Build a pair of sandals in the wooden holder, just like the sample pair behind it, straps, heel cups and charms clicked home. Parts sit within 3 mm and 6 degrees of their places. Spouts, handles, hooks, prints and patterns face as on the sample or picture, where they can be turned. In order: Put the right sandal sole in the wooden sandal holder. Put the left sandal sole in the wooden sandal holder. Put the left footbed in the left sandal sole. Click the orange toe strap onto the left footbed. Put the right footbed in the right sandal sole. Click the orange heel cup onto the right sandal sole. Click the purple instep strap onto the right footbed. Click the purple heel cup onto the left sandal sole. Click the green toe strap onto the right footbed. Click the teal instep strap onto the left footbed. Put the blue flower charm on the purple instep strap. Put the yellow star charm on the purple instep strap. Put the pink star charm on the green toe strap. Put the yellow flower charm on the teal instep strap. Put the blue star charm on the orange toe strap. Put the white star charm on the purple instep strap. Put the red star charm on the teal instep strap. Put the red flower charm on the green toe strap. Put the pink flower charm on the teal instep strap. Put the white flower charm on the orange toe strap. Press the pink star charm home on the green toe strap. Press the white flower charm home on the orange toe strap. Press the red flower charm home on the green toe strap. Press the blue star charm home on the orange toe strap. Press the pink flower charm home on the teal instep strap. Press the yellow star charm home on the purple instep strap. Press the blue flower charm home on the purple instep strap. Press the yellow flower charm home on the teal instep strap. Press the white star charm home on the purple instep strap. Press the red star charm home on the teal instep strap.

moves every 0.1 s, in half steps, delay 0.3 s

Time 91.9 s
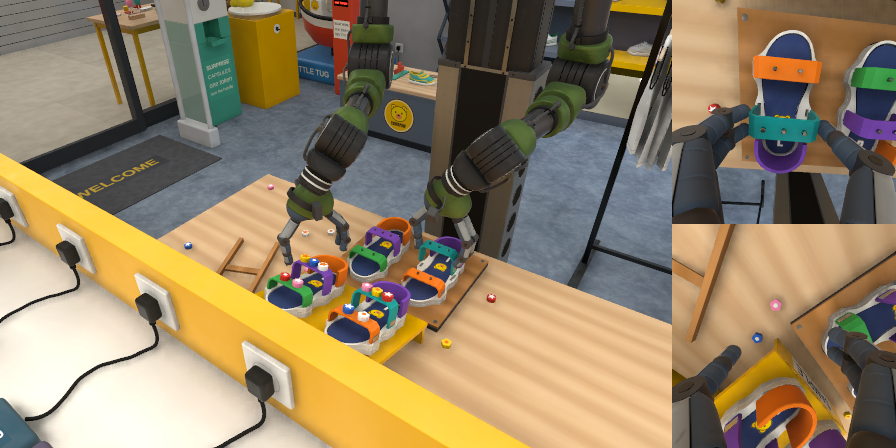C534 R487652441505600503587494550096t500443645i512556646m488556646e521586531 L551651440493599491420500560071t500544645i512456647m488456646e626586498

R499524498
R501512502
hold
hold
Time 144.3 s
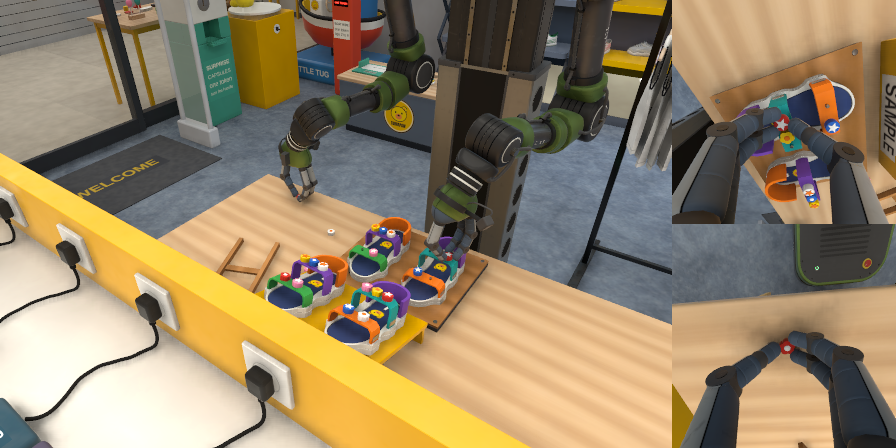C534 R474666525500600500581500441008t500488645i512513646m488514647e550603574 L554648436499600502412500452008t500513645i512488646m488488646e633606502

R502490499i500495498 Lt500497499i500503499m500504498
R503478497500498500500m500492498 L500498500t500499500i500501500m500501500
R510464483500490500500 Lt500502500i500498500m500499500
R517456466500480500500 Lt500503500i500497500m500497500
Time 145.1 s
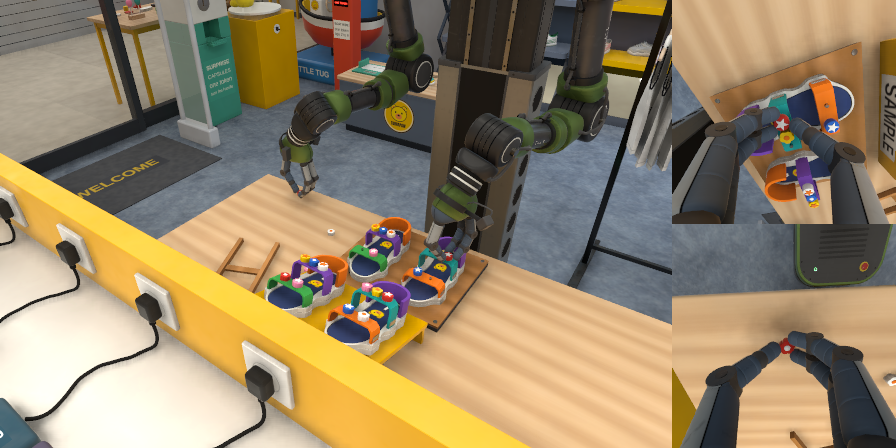C534 R476660521500600500585500448008t500488645i512513646m488513647e548603577 L554648436499600502412500452013t500515645i512486646m488485647e632606502

R563450378499428498500m500491497 L502484499t500527500i500473500m500474500
R568460373499424498500 L507478494500502500500t500528500i500471500m500472500
R569472368499422498500 L520472482500506500500t500529500i500471500m500472500
R571484368499420498500 L534468467500508500500t500529500i500472500m500471500
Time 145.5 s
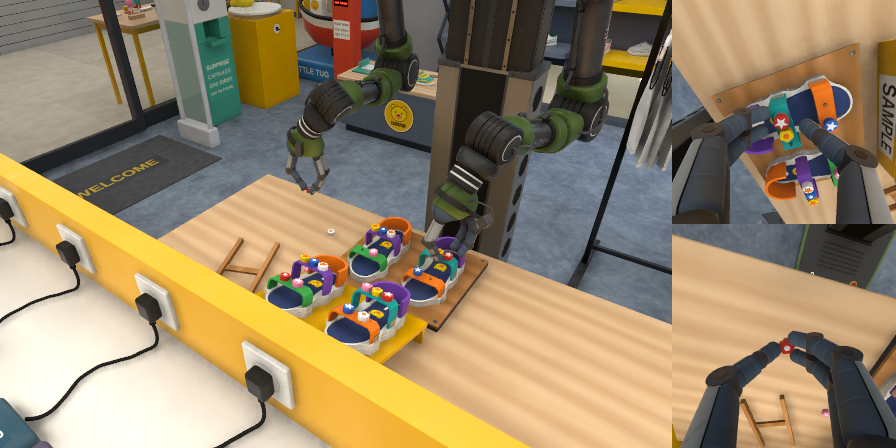C534 R485649504499600500598501480008t500488645i512513646m488513647e537605577 L554647436499600502412500452048t500533645i512469647m488468647e632606501

R570494366499420498500 L550468450500512500500t500520500i500479499m500479499
R569500368498420499500 L565468436498514501500
R565506376498426499500 L580468421498518501500
R557510386498432499500 L590472412498522499500
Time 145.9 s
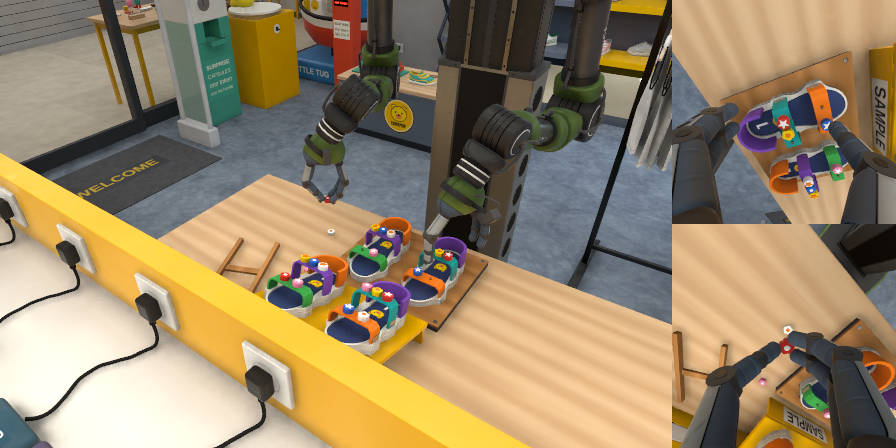C534 R497644481500600501596500529008t500488645i512513646m488513647e528608566 L558642432499600502411500455118t500569646i512434647m488433648e629607502

R548514405498444499500 L596476404498524499500
R539518425498454499500 L598482404499524498500
R526522451498470499500 L594488407499522498500
R514524475 L589494417498520499500
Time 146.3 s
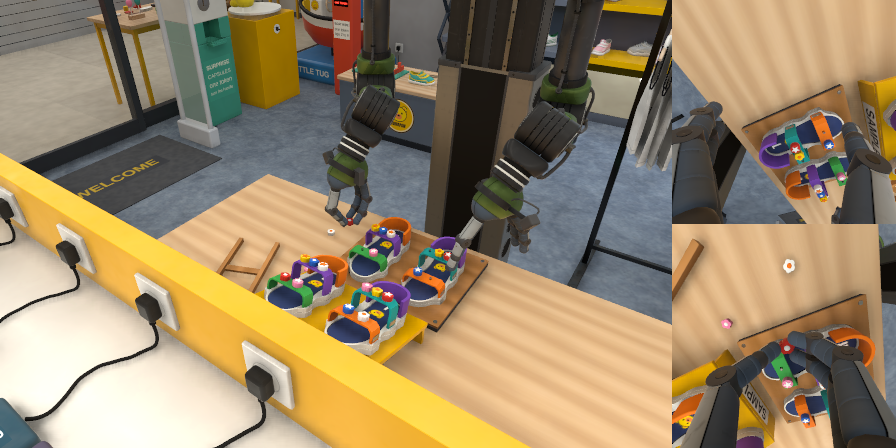C534 R508645459500600501574500568008t500488645i512513646m488513647e526610553 L573637418499600501406500466126t500575646i512426646m488426646e619609498

R505518495499494498500 L575500429498518499500
L561504443498514499500
R499502502 L546506456499510498500
L533508468499508498500
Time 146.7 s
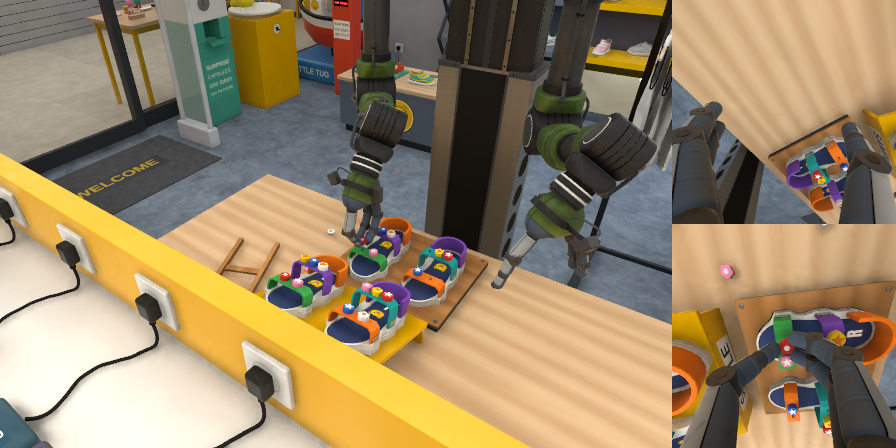C534 R513649450500600500561500579008t500488645i512513646m488513647e526610549 L589635401499600500402499479126t500575646i512426646m488426646e614610484

L518504482
hold
hold
hold
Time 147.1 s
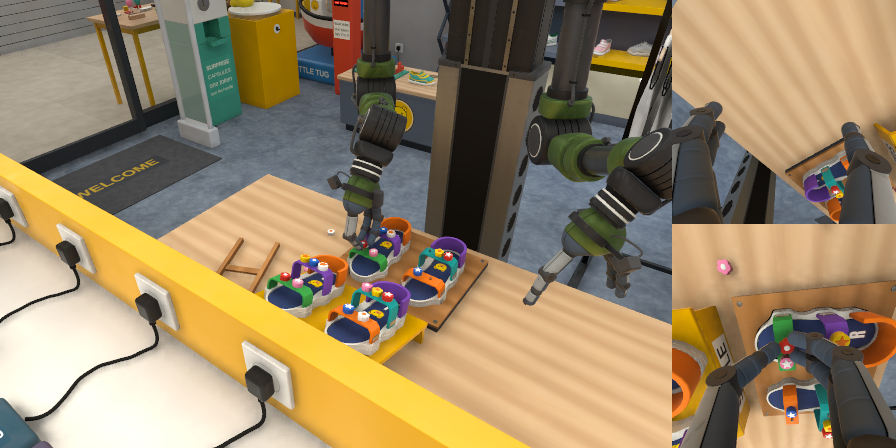C534 R513650450501600501560499580008t500488645i512513646m488513647e526610549 L597636393500600500401500486126t500575646i512426646m488426646e614609476

hold
hold
hold
L499498504
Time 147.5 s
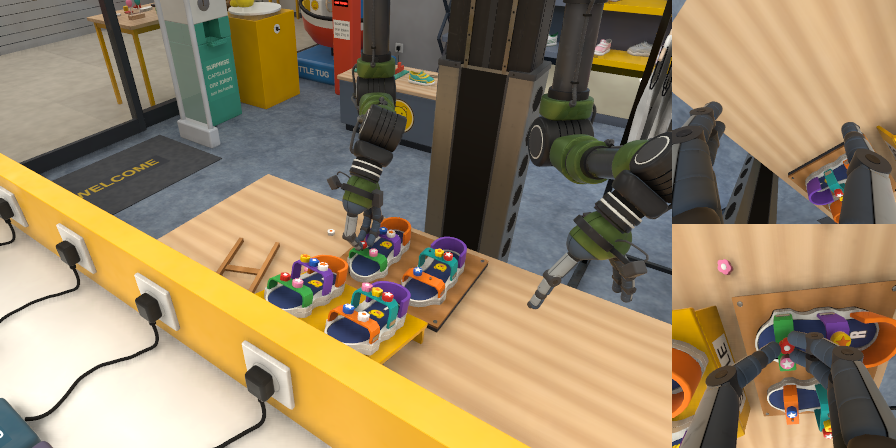C534 R513650450501600500560499580008t500488645i512513646m488513647e526610549 L598636392500600500401500486126t500575646i512426646m488426646e614609476

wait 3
R498502501498500501500
R496504501m500491496
R496506501498500499500
R499506502
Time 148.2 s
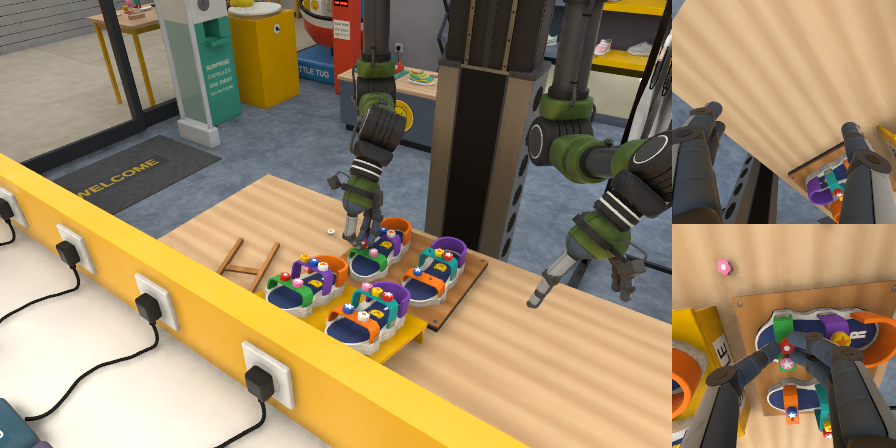C534 R513650450500600500560500580008t500488645i512513646m488513647e526610549 L598636393500600500401500486126t500575646i512426646m488426646e614609477

R501508502
R501506502
R501504502
hold
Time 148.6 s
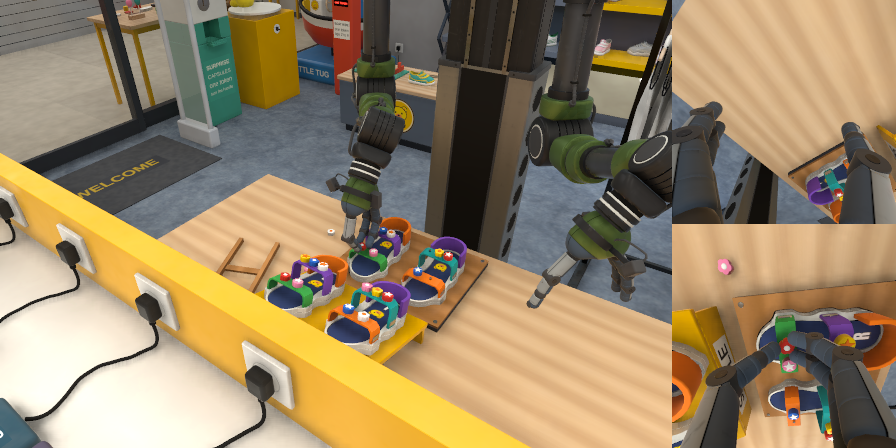C534 R512652450501600499560500580008t500488645i512513646m488513647e526610550 L598636393500600500401500486126t500575646i512426646m488426646e614609477

hold
Rt500506498i500496498m500493497
Rt500502499i500499499m500498499
R501498502t500499500i500501500m500501500
Rt500498500i500502500m500502500
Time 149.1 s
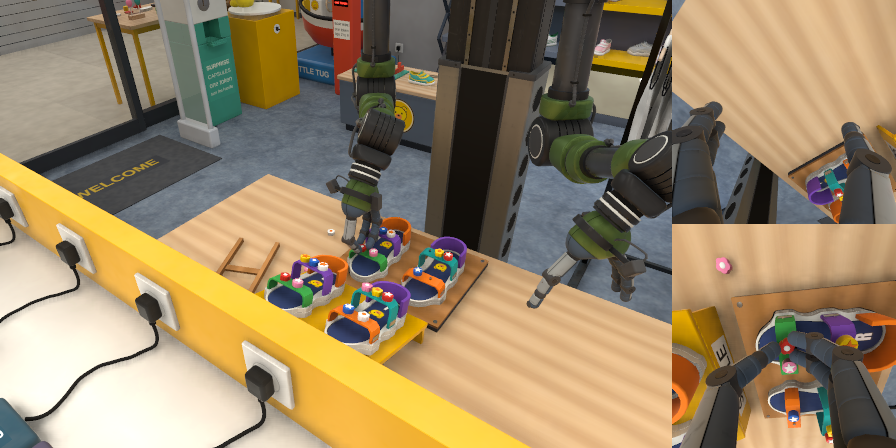C534 R512652450501600499560500580008t500488645i512513646m488513647e526610550 L598636393500600500401500486126t500575646i512426646m488426646e614609477

R499496502t500497500i500503500m500503500
R499496502t500496500i500505500m500504500
R499492502t500489500i500511501m500510500
R501488502t500491500i500508501m500508500
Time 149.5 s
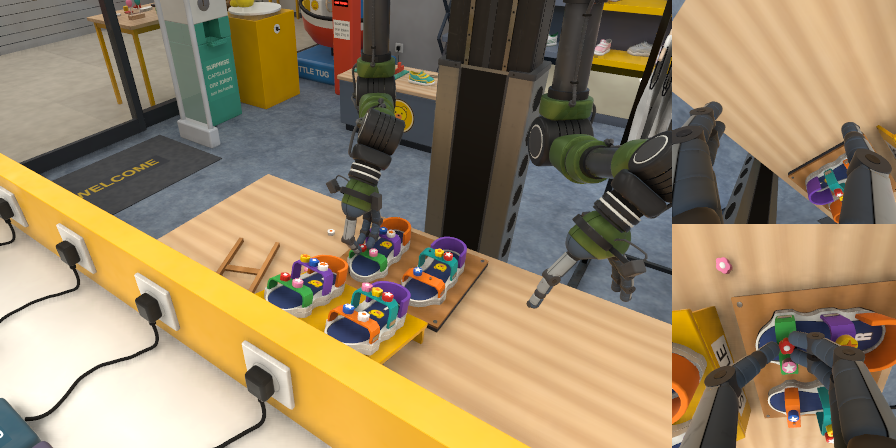C534 R512652450501600499560500580012t500486645i512514646m488515647e526610550 L598636393500600500401500486126t500575646i512426646m488426646e614609477

R499482502t500493500
R492476502501502502500
R474472503499508502500
R453472503499512502500
